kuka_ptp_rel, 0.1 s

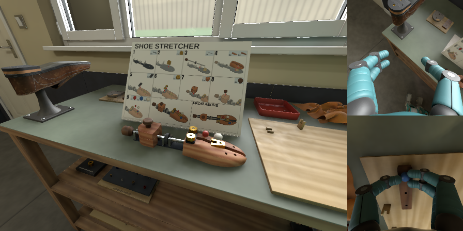R joints 82 94 -119 62 -46 52 -8, 351 -690 24, -1 1 -100, -91 42 1, 10, tips 0 -15 129, 12 13 131, -12 12 130. L joints 60 87 -31 126 -117 84 -21, 507 349 259, 60 16 -79, 26 -97 0, 69, tips 0 44 145, 12 -43 147, -12 -43 147. Torso joints 459. Base. Head -7 28. Camera 197 -11 254, 88 -11 -46, -12 -99 0

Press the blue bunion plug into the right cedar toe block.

R: PTP_REL {A1 0.42, A2 0.35, A3 0.03, A4 0.29, A5 -0.44, A6 0.29, A7 0.26}
R: GRIP(0.0)
L: GRIP(69.7)
